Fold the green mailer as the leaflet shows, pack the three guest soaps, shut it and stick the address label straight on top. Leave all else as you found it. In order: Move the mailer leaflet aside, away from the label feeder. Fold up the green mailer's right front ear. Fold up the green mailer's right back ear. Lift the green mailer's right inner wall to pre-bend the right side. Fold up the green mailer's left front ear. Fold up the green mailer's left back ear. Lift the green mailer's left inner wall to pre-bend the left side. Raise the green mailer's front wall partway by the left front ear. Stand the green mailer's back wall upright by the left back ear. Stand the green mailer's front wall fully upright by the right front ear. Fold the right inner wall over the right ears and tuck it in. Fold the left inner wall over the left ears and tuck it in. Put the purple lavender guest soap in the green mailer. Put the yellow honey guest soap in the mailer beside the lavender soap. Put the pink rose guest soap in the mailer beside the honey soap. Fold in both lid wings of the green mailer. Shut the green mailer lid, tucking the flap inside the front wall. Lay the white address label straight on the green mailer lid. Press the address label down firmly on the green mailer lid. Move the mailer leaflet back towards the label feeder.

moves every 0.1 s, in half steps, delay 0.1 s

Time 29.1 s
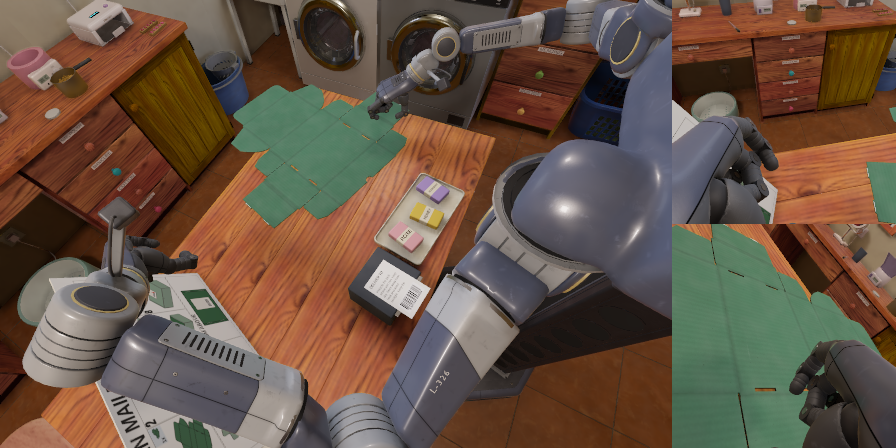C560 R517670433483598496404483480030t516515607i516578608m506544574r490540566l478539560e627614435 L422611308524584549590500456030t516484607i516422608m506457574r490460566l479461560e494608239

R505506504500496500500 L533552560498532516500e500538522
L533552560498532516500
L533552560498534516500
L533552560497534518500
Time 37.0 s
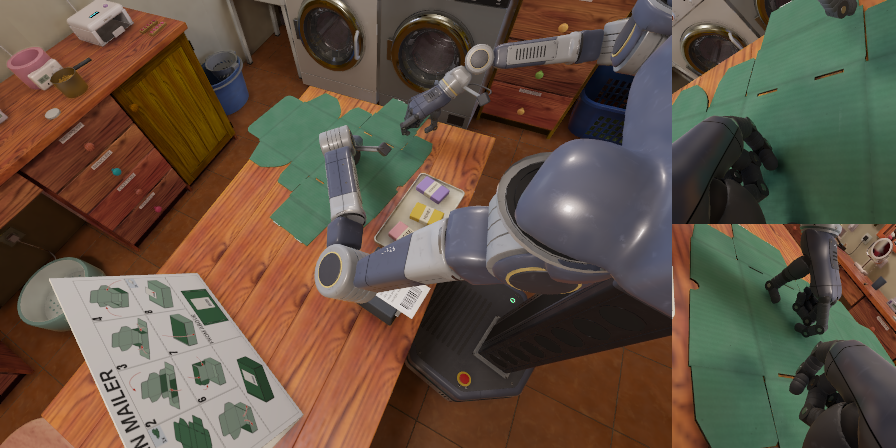C560 R538676422480598494407479470031t516515607i516578608m506544574r490540566l478539560e646620424 L492682402499600499483499402030t516484607i516422607m506457574r490460566l479461560e488632300

hold
R501506498501500496500
R499520497503500493500 L501514498
R498530499504500491500
R498528499504500491500 Li499498501
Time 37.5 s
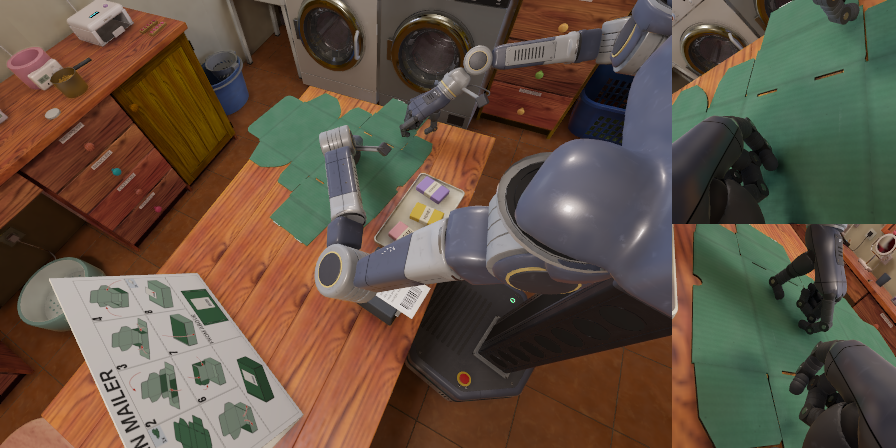C560 R538679422484599495406483470031t516515607i516578608m506544574r490540566l478539560e644620425 L492682402499600499483499402030t516484607i516423607m506457574r490460566l479461560e488632300

R497518497503500493500
R493508491e485492511 Li499497502
R492504488499500502500
R495500492497500507500
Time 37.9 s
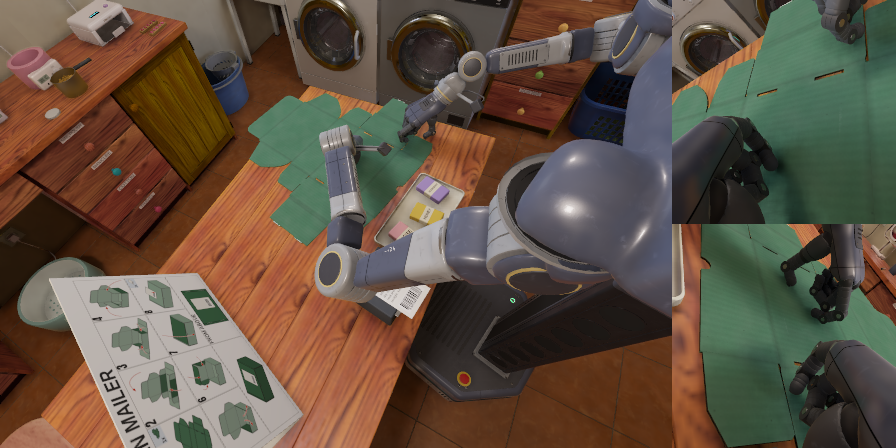C560 R537682421488599497406487470031t515515607i516578608m506544574r490540566l478539560e642618427 L492682402499600499483499402030t516484607i516423607m506457574r490460566l479461560e488632300

R498496495496500511500
R499492497496500511500t501501500 Li499496502
R499488497496500509500
R497484497
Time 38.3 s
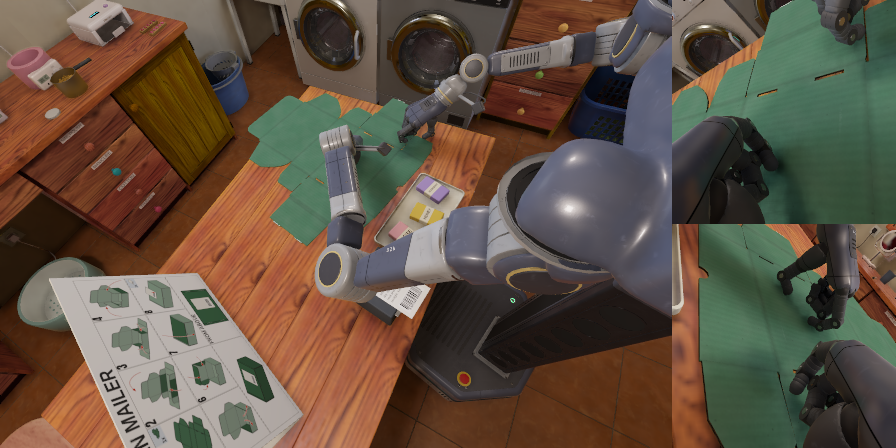C560 R536681420481598494407480470031t516515607i516578608m506544574r490540566l478539560e645621424 L492682402499600499483499402030t516485607i516423607m506457574r490460566l479461560e488632300

R496478494 Li499495502
R494474493t501501499
R492470488
R487464484
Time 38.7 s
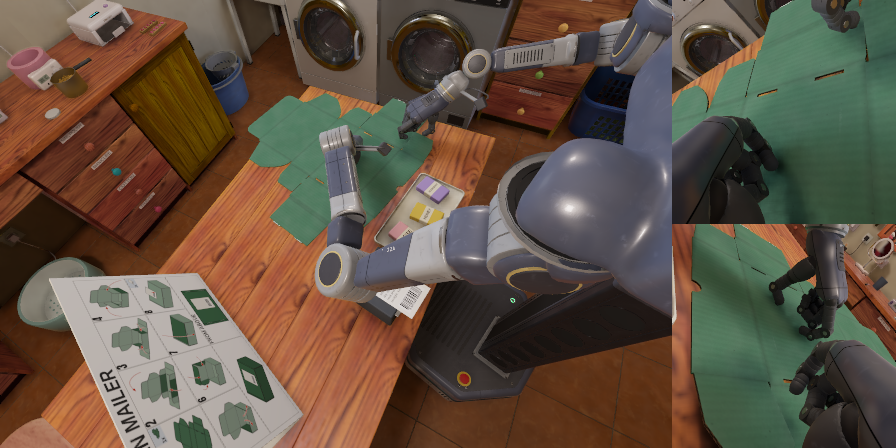C560 R536676420480598494407479470031t516515607i516578608m506544574r490540566l478539560e645619425 L492682402499600499483499402030t516485607i516423607m506457574r490460566l479461560e488632300

R482464480e488476521 Li499495502
R480464475
R475468471 Li499494502
R472474468
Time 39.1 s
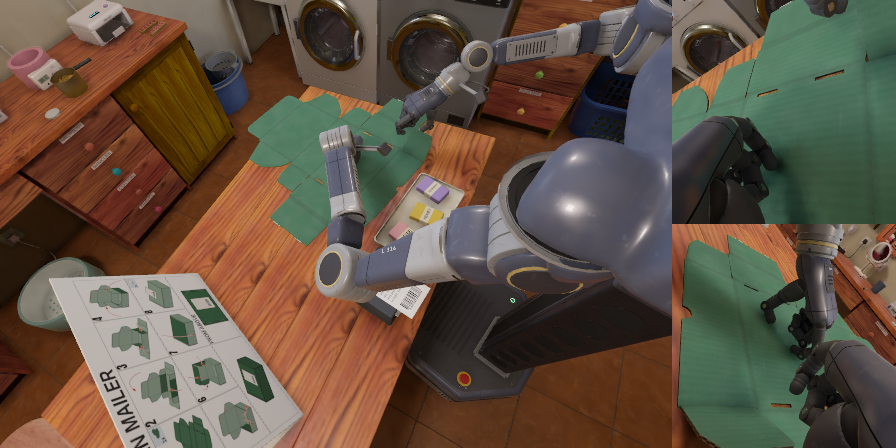C560 R532668416480598494407479470030t516516607i516578608m506544574r490540566l478539560e642615429 L492682402499600499483499402030t516485607i516422607m506457574r490460566l479461560e488632300

R470480465
R472486466 Li499495503
R472494466498500506500
R470506465495500518500e492530488
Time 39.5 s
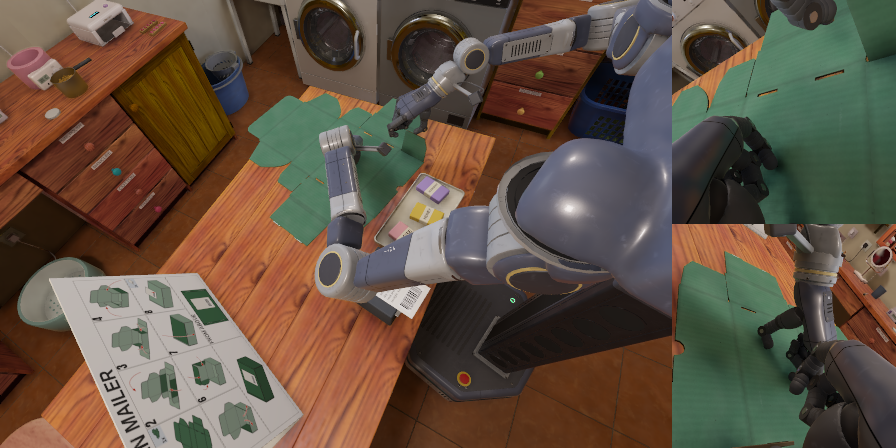C560 R526664408480598494407479470030t516516607i516578608m506544574r490540566l478539560e636615432 L492682402499600499483499402030t516485607i516422607m506457574r490460566l479461560e488632300

R470518465493500525500e504544474
R474526467492500527500e507552464
R477532470492500521500t500499500
R481538478
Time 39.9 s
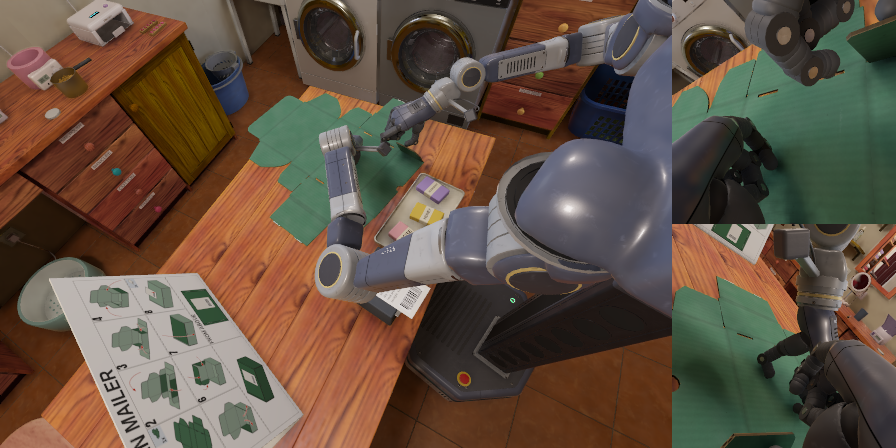C560 R519668401463592488412461472029t516516607i516578608m506544574r490540566l478539560e636625425 L492682402499600500483500402030t516485607i516422607m506457574r490460566l479461560e488632300

R485538484
R488534487
R493524491
R496514494
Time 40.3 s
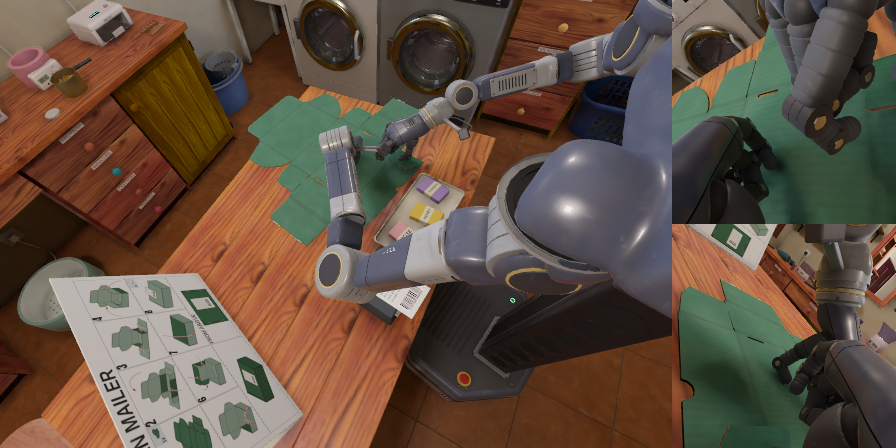C560 R516676397461591487413459472030t516516607i516578608m506544574r490540566l478539560e633629423 L492682402499600500483500402030t516485607i516422607m506457574r490460566l479461560e488632300

R496494505
R494466517t500499500
R490444532 Lt501500500
R485432546e490462532
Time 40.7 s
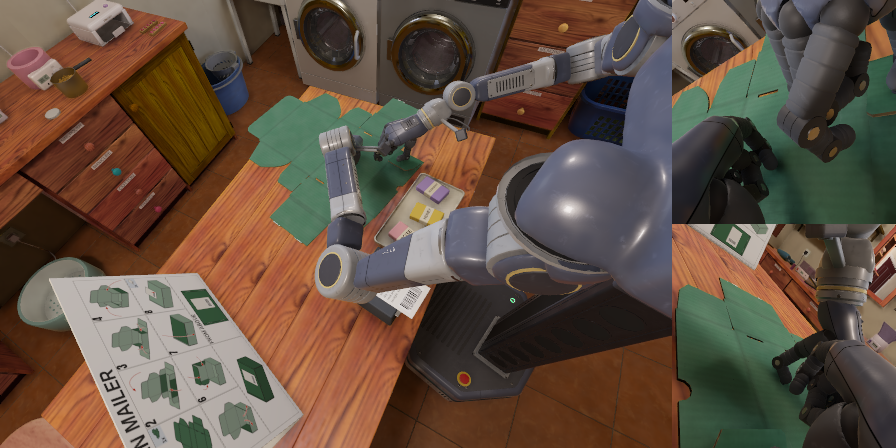C560 R515672399461591487413459472030t516515607i516578608m506544574r490540566l478539560e632627425 L492682402499600500483500402030t516485607i516422607m506457574r490460566l479461560e488632300

R482444564501500496500
R481474583503500493500
R484498592504500489500t500501500
R484510597505500487500
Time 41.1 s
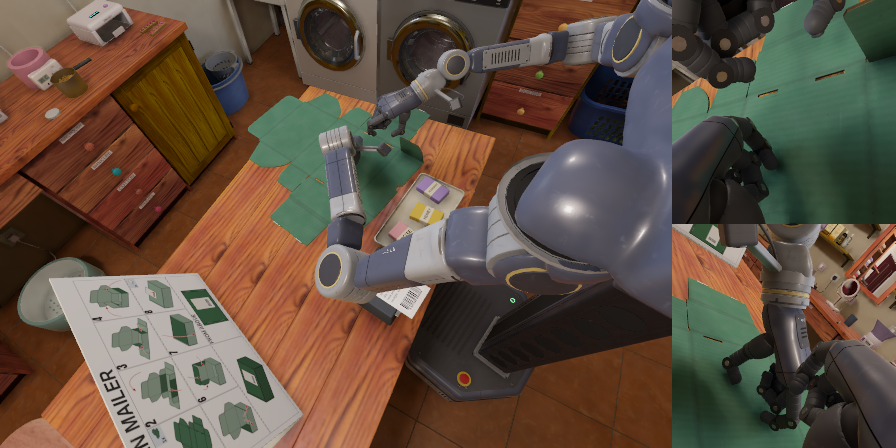C560 R511663415465593489411463471031t516515607i516578608m506544574r490540566l478539560e627620431 L492682402499600500482500402030t516485607i516422607m506457574r490460566l479461560e488632300

R482516598504502489500e459482518 Li498495502
R483518596504502489500
R483518596505500487500
R481520594505500487500
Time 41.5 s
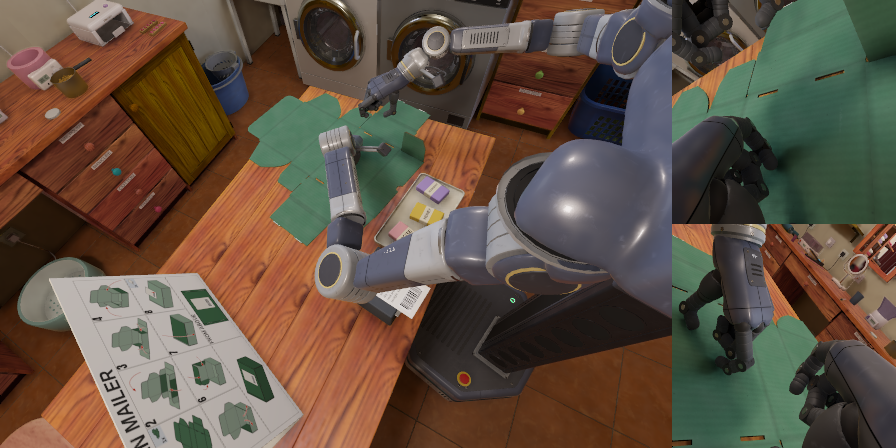C560 R508667436474596492408473471030t516516607i516578608m506544574r490540566l478539560e617617435 L492682402499600500482500402030t516485607i516422607m506457574r490460566l479461560e488632300

R475526582504500491500 Lt500499500
R467534564
R466536545
R471532530e443496493
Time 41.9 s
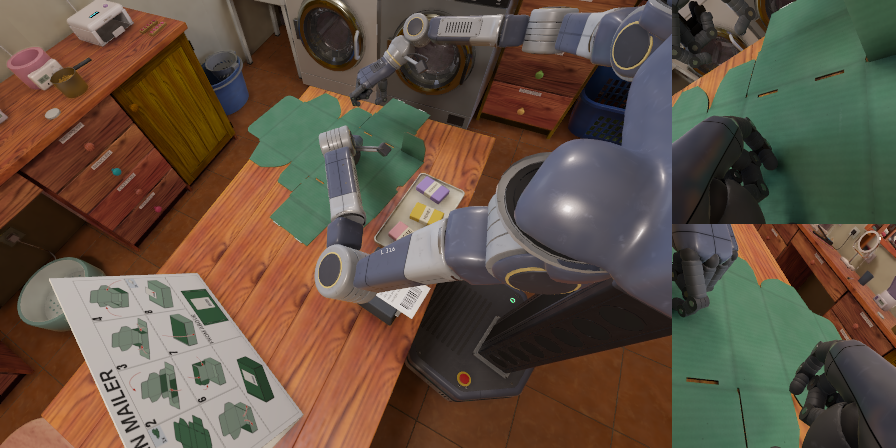C560 R502673453480598493407478470030t516516607i516578608m506544574r490540566l478539560e602617434 L492682402499600500482500402030t516484607i516422607m506457574r490460566l479461560e488632299

R482522519e461494496
R492508510e482498497 Lt500501501
Re496500499 Li498494503
hold
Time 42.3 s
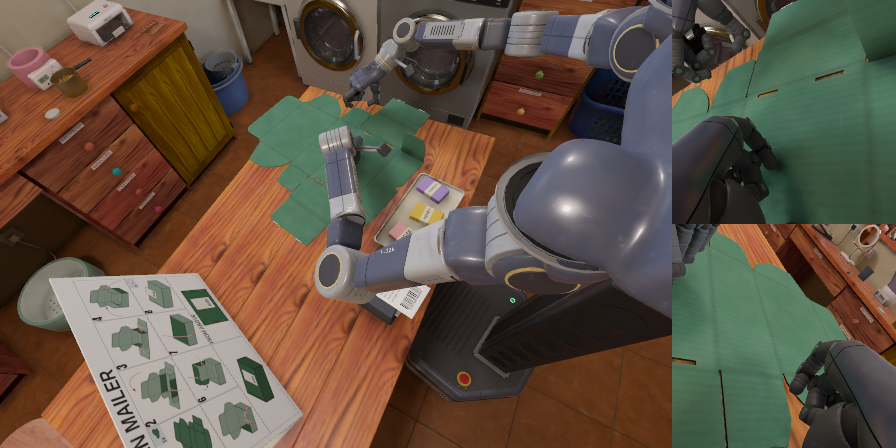C560 R498677456480598493407478470030t516516607i516578608m506544574r490540566l478539560e597616434 L492682402500600500482500402030t516484607i516422607m506457574r490460566l479461560e488632299

hold
R500514500502500494500 Lt500501500
R500526500504500489500 L501516498
R500528500504500489500
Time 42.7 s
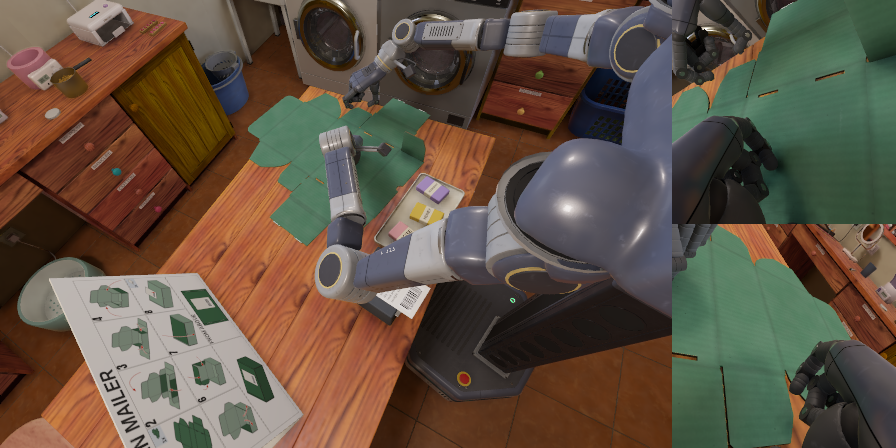C560 R498679456484599495406483470030t516516607i516578608m506544574r490540566l478539560e595616433 L492682402499600500483500402030t516484607i516422607m506457574r490460566l479461560e488632300

R498522499502502490500
R495514492500500494500
R492504488
R494500489498500506500t500499500
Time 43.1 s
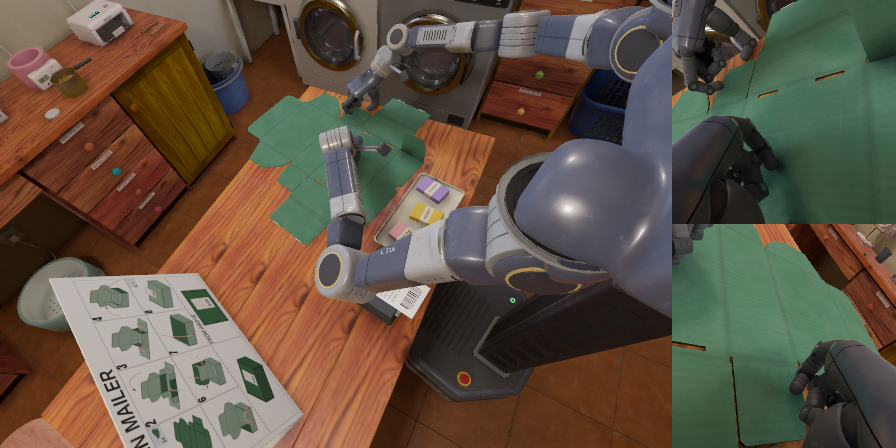C560 R497682455488599496405488470030t516516607i516578608m506544574r490540566l478539560e592615433 L492682402499600500483500402030t516484607i516422607m506457574r490460566l479461560e488632300

R498496495496500511500
R499494497496500511500
R499490497498500510500
R500484496 Li498493503
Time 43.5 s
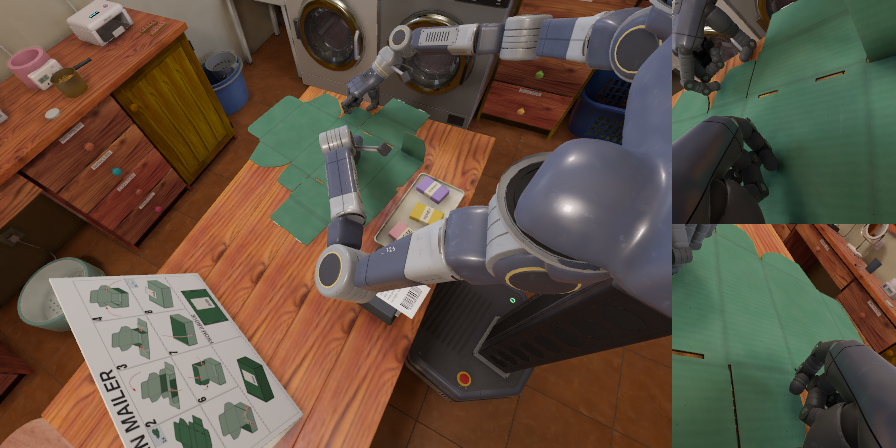C560 R497681455481598494407480470031t515515607i516578608m506544574r490540566l478539560e595618432 L492682402499600500483500402030t516484607i516422607m506457574r490460566l479461560e488632300

R498482495
R494478493t502501499 Li498492503
R493472491t502502499
R489466485497500501500
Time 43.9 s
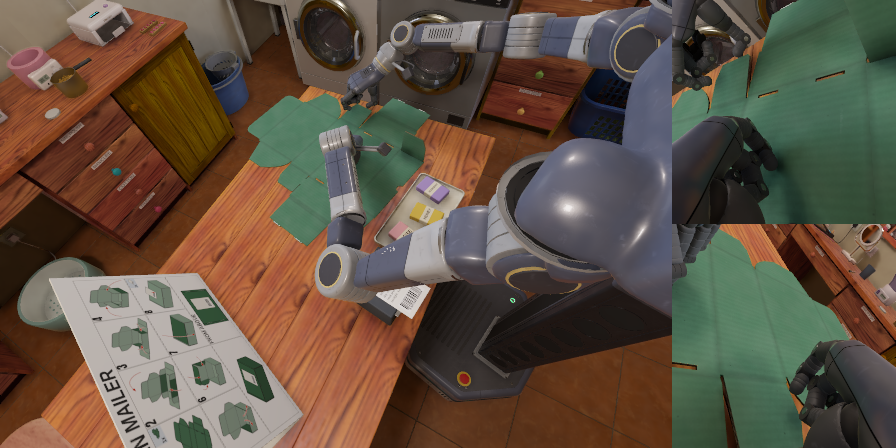C560 R496676454480598495407480470031t515515607i516578608m506544574r490540566l478539560e596616433 L492682402499600500483500402030t516485607i516422608m506457574r490460566l479461560e488632300

R484464479
R480464473t502502499e498480510
R475468469 Li498492502
R472472466
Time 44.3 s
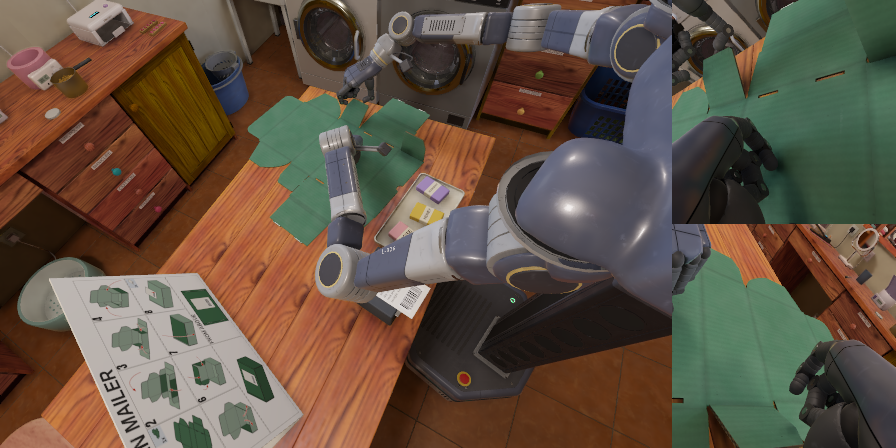C560 R493668451480598494407479470030t515516607i516578608m506544574r490540566l478539560e597612435 L492682402499600500483500402030t516484607i516422607m506457574r490460566l479461560e488632300

R469478463t502501500
R469486463t502500500
R469494463499500502500
R471506463496500511500t501499500 Lt500501501
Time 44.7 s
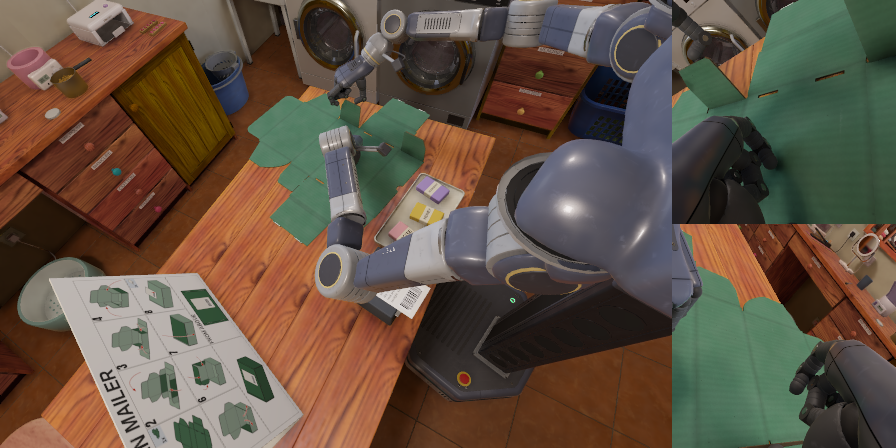C560 R486664443479598493407478470028t517517606i516578608m506544574r490540566l478539560e593611435 L492682402500600500483500402030t516484607i516421607m506457574r490460566l479461560e488632300

R472518461494500521500t501498501
R475530465493500525500t500497501e504552474
R475536469493500525500t499496501e499554468 Li498494503
R478536474494502517500t499498500e490542470 Li498495503
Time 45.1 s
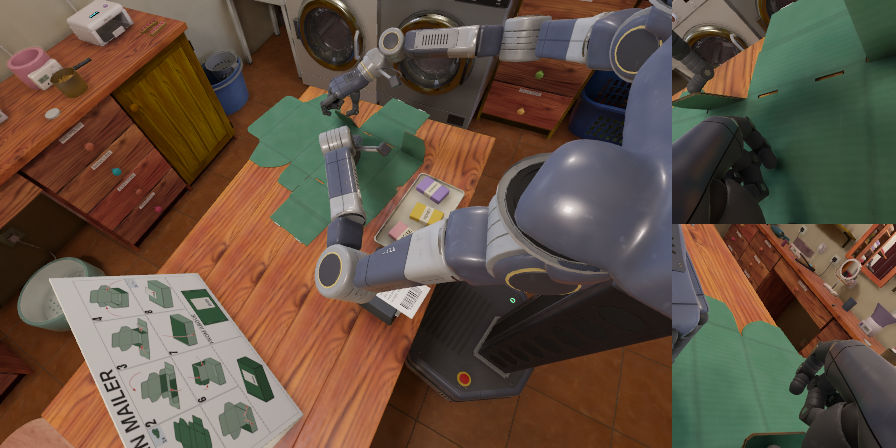C560 R480668435464592488412462471030t517515607i516578608m506544574r490540566l478539560e593620430 L492682402499600500483500402031t516484607i516420607m506457574r490460566l479461560e488632300

R483540478
R487536484t499499500 L501516496
R490528488 Lt500501500
R494518493t499500500
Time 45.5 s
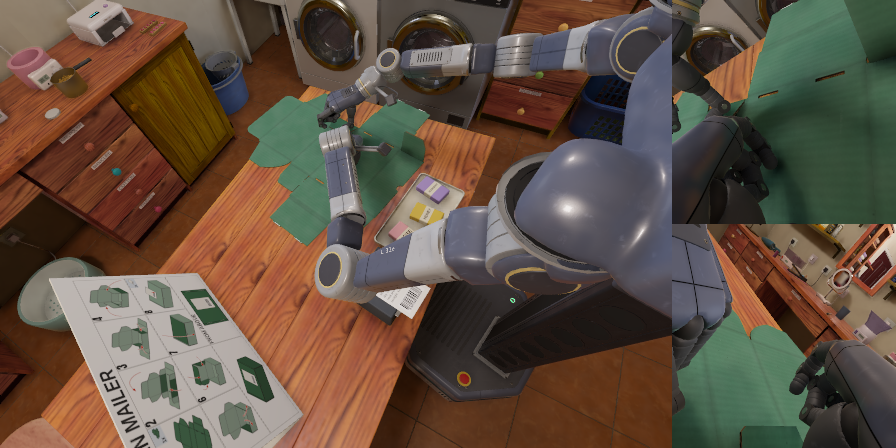C560 R476676431461591487413459473031t516514607i516578608m506544574r490540566l478539560e590625426 L492682402499600500483500402031t516485607i516421608m506457574r490460566l479461560e488632300

R500506496 Li499495502
R512484496
R526460493 Li499496502
R539438493e554480531
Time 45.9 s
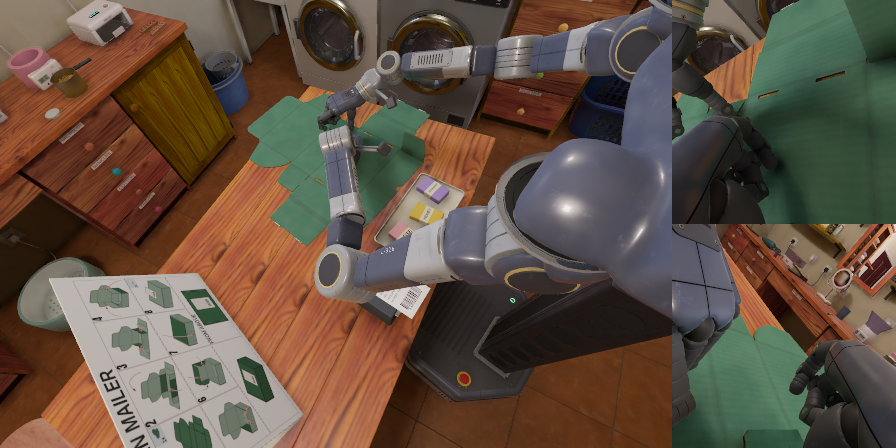C560 R479673430461591488413459473031t515515607i516578608m506544574r490540566l478539560e594625427 L492682402500600500483500402031t516485607i516421608m506457574r490460566l479461560e488632300

R549434495t501501500e562472534
R565450508501500496500
R577472523504498491500
R581492533502498488500
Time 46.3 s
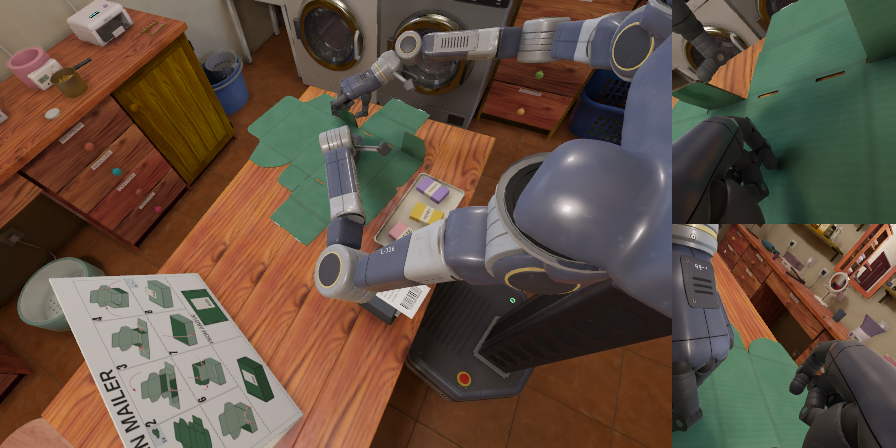C560 R493662432464593489412462472030t516516607i516578608m506544574r490540566l478539560e609619434 L492682402499600500483500402031t516485607i516421608m506457574r490460566l479461560e488632300

R581502540503500486500e558482509
R582506542503500486500e555482508 Li499497502
R582508542502498488500e552484503
R581508540502498488500
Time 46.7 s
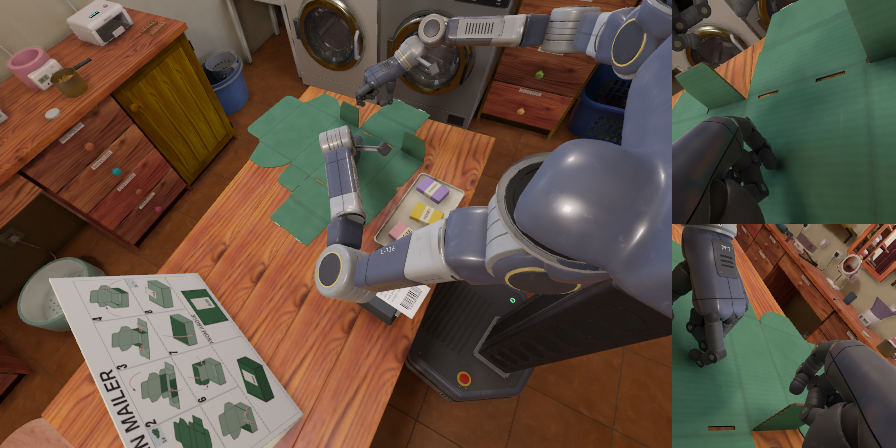C560 R511663441472596491409471471030t516516607i516578608m506544574r490540566l478539560e622616435 L492682402499600500483500402031t516485607i516421608m506457574r490460566l479461560e488632300

R581510541505500487500
R573522543504500489500 Lt501500500
R562536545e527506491
R546544541499500497500
